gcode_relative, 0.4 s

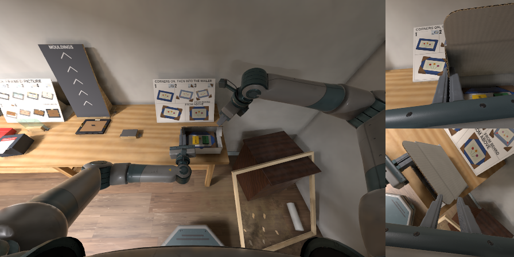R 588 -142 264, 34 16 -93, 72 -68 15, 35. L 640 58 121, 100 6 -3, 6 -100 5, 2. Base. Head 0 48. Camera 134 -2 714, 67 0 -75, 0 -100 0

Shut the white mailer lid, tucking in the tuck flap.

T1 G91 G1 X22.1 Y85.2 Z-10.6 A-7.8 B11.5 C25.4 S43.8
T2 G91 G1 X0.4 Y0.7 Z-0.3 A0.0 B0.0 C0.0 S0.2
